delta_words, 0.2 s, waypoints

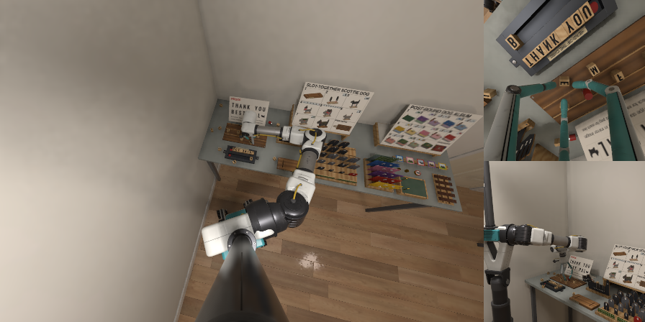R 69 1083 590, 9 99 8, -20 -6 98, 39, tips 0 -26 200, 23 13 199, -22 13 200. Base. Camera 1145, 0 93 36, 100 0 0

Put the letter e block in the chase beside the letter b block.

R down 4 tipaway 0 close 1t500500500i499500500m499500500 B500500500
